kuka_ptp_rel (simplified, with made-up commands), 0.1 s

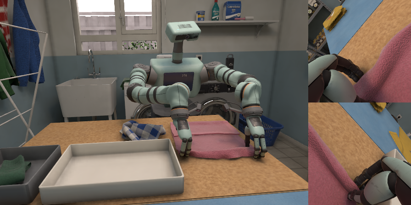R joints 89 28 -45 53 70 -91 68, 742 -110 834, -9 0 -100, 99 -7 -9, 2, tips 12 29 105, 18 44 106, 1 42 107. L joints 93 34 -60 52 79 -75 57, 755 118 833, -3 0 -100, -100 7 3, 48, tips 12 -7 104, 18 -69 105, 3 -67 105. Torso joints 129. Base. Camera 1302 -261 1161, -96 9 -25, 10 100 -2

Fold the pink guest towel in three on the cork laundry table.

R: GRIP(0.0)
L: GRIP(31.1)
L: SET_index({index_x 0.0, index_y 1.6, index_z 0.1})
L: SET_middle({middle_x 0.0, middle_y 1.7, middle_z 0.0})
